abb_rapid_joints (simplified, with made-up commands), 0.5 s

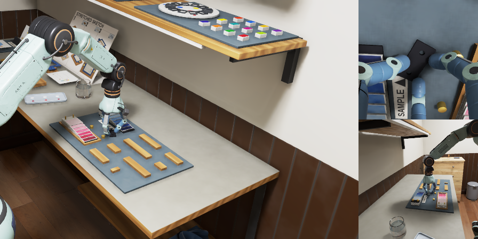R joints -24 38 83 -4 52 -134, 509 236 24, 0 0 -100, -94 34 0, 28, tips 0 -20 146, 20 12 148, -20 12 147. Torso joints 274. Base. Camera -144 -1111 833, 53 72 -44, 83 -54 10
MoveAbsJ [-24.3,37.7,83.0,-4.1,52.4,-133.7], v10, fine, tool0;
g_MoveTo 28.0;
Set_thumb [0.0,-20.1,146.1];
Set_index [19.5,12.0,147.5];
Set_middle [-19.7,11.8,147.2];
Set_torso [274.3];
Set_base [0.0,0.0,0.0];

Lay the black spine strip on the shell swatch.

MoveAbsJ [-24.3,38.0,82.9,-4.1,52.1,-133.8], v10, fine, tool0;
g_MoveTo 5.6;
Set_thumb [0.0,-14.1,144.1];
Set_index [10.5,6.0,143.5];
Set_middle [-12.7,7.8,143.2];
Set_base [-0.2,0.0,0.0];
